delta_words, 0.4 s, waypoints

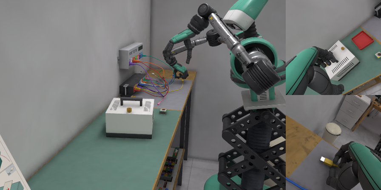R 271 519 2002, 2 97 23, 99 1 -13, 6, tips 18 32 106, 18 62 108, 6 43 74, -10 41 66, -21 39 60. L 151 231 1211, 0 100 0, 97 0 -26, 61, tips 15 -9 125, 21 -85 126, 4 -85 125, -12 -86 122, -27 -87 110. Base. Camera 538, 0 30 95, 100 -1 0

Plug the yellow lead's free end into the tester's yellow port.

R right 14 down 18 near 10 tipnear 1 ccw 2 close 2t500502499i500498499m500500499r500500500l500500499 L right 0 open 1t500500500i500501500m500500500r500500500l500500500 B500500500
